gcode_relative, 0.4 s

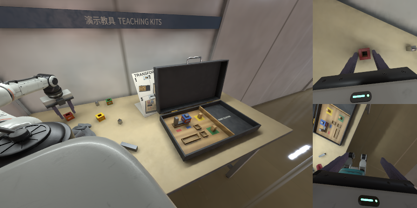R 426 -111 1235, 0 0 -100, 0 -100 0, 128. L 31 843 841, -5 25 -97, 98 21 1, 58. Base. Head 49 36. Camera 128 66 1294, 54 61 -58, 75 -66 0

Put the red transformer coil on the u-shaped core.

T2 G91 G1 X-1.8 Y6.0 Z-23.9
